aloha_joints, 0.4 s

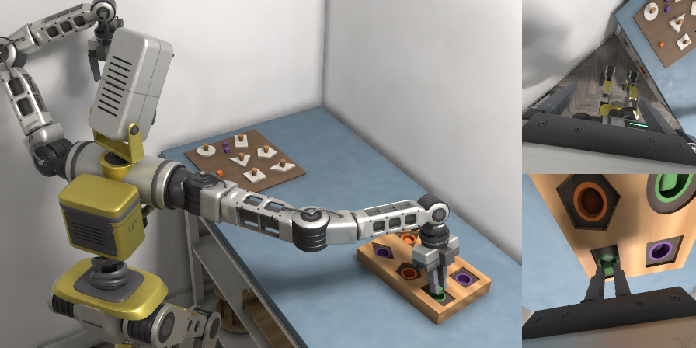R joints 82 102 -81 48 -105 87 -111, 136 -807 67, -15 -23 -96, 85 -53 -1, 17. L joints 162 37 -112 98 -32 108 -121, 282 160 378, 0 0 -100, 0 -100 0, 110. Torso joints 293. Base. Camera -1077 -863 1214, 75 32 -58, 39 -92 -1
[2.832, 0.641, -1.961, 1.706, -0.550, 1.879, -2.114, 1.00, 1.433, 1.772, -1.406, 0.843, -1.831, 1.519, -1.936, 0.15, 0.293, 0.000, 0.000, 0.000]

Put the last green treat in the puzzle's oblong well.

[2.832, 0.640, -1.961, 1.706, -0.550, 1.879, -2.114, 1.00, 1.425, 1.778, -1.464, 0.852, -1.785, 1.469, -1.926, 0.24, 0.293, 0.000, 0.000, 0.000]
